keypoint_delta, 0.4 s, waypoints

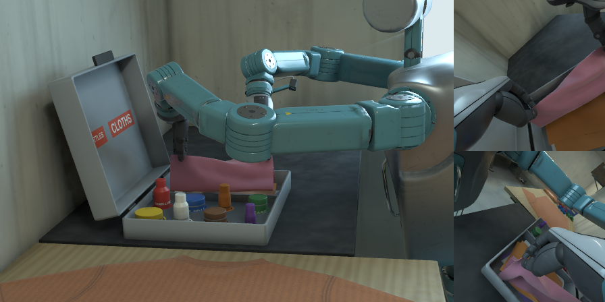R 77 441 1640, 0 100 0, -7 0 -100, 0, tips 16 44 122, 21 56 125, 5 54 124. L -124 439 1634, 0 100 0, 1 0 -100, 0, tips 16 -43 122, 21 -57 124, 4 -59 124. Base. Camera 540, -1 25 97, 100 3 0

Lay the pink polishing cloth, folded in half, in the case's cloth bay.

R495519476499500500499500500t501512494i499489496m499498499 L495520475501499501501499501t500493497i500506498m500502499 B500500500
